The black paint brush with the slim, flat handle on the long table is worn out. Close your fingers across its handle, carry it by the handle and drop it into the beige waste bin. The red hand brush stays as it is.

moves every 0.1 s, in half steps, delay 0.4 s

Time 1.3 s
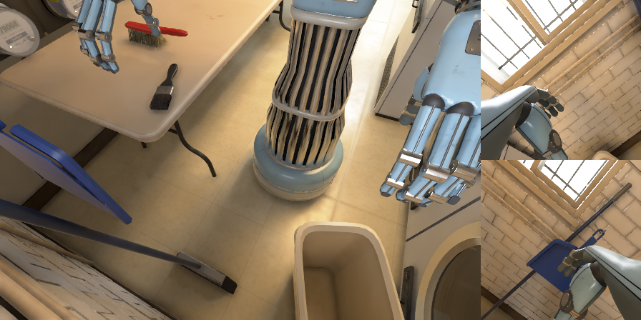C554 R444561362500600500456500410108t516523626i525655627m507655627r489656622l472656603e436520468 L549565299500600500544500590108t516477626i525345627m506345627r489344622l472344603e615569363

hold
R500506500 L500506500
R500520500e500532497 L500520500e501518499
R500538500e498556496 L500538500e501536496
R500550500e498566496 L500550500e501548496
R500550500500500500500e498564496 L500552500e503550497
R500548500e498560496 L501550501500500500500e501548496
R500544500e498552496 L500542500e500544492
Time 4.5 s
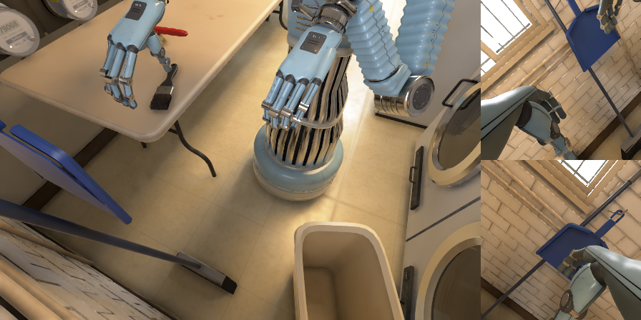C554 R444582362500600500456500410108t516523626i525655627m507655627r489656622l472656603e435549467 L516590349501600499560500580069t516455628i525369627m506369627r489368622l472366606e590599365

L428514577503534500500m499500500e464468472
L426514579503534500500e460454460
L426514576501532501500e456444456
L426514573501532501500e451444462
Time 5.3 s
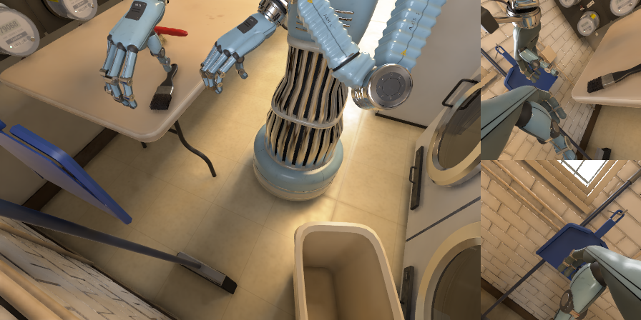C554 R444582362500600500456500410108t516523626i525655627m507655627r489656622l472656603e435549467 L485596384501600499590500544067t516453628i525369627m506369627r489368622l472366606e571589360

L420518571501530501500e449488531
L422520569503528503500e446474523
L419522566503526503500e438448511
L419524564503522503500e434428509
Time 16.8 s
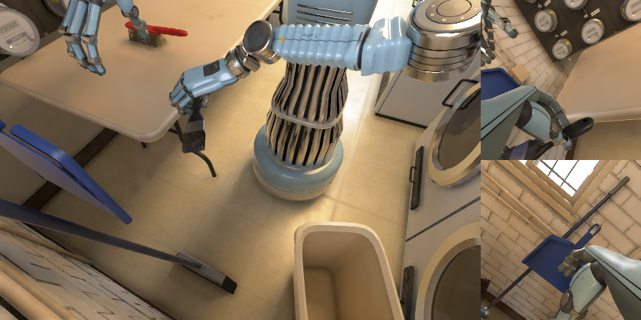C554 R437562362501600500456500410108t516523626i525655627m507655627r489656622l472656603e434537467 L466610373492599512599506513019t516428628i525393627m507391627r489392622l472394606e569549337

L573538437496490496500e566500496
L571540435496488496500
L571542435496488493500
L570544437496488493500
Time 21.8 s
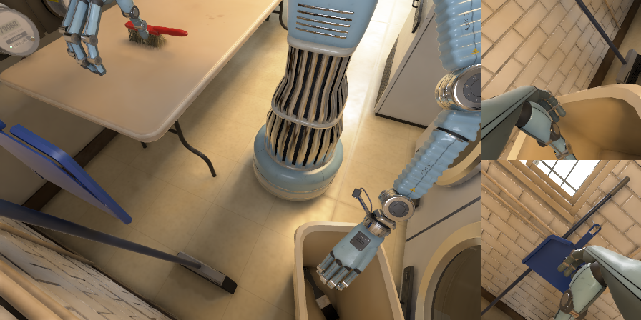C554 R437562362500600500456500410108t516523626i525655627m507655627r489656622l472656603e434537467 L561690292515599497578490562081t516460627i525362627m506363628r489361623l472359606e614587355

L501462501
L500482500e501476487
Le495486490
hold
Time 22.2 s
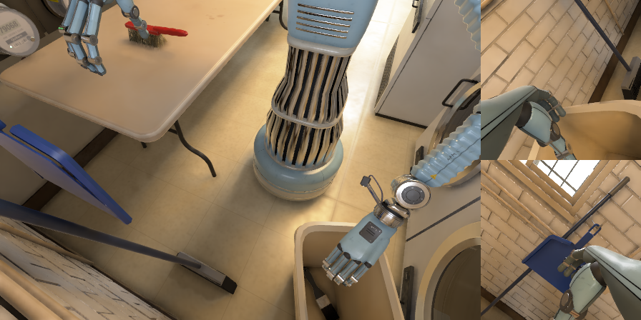C554 R437562362500600500456500410108t516523626i525655627m507655627r489656622l472656603e434537467 L561673292515599496578491562081t516460627i525362627m506363628r489361623l472359606e626573348

hold
hold
hold
L500498500
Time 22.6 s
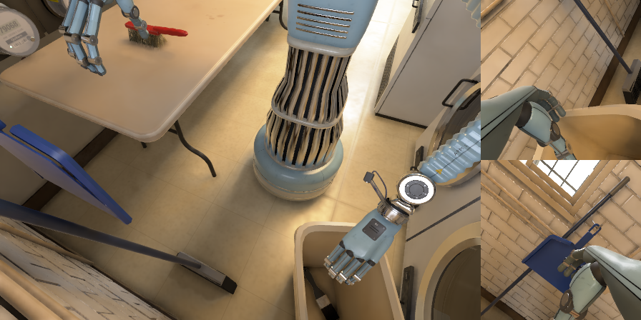C554 R437562362500600500456500410108t516523626i525655627m507655627r489656622l472656603e434537467 L561670292515599497578490562081t516460627i525362627m506363628r489361623l472359606e627567346

hold
hold
hold
hold
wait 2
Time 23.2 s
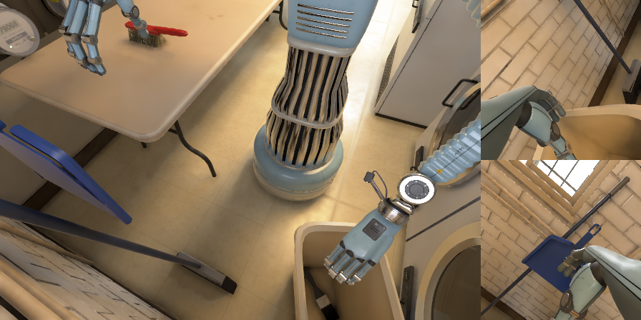C554 R437562362500600500456500410108t516523626i525655627m507655627r489656622l472656603e434537467 L561670292515599497578490562081t516460627i525362627m506363628r489361623l472359606e627567346

hold
hold
hold
hold
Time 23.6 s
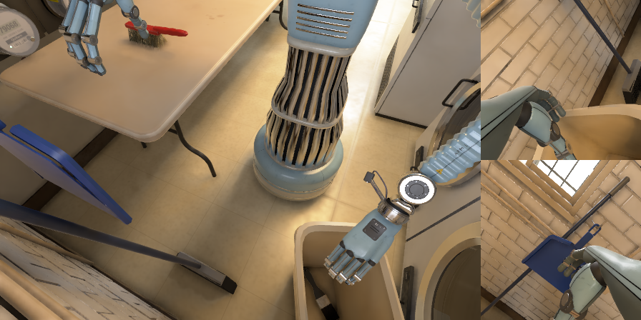C554 R437562362500600500456500410108t516523626i525655627m507655627r489656622l472656603e434537467 L561670292515599497578490562081t516460627i525362627m506363628r489361623l472359606e627567346

hold
hold
hold
hold
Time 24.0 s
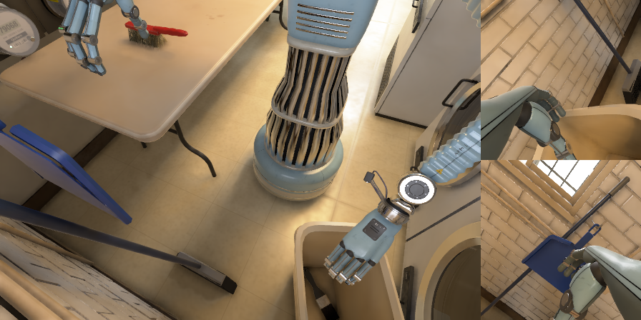C554 R437562362500600500456500410108t516523626i525655627m507655627r489656622l472656603e434537467 L561670292515599497578490562081t516460627i525362627m506363628r489361623l472359606e627567346

done
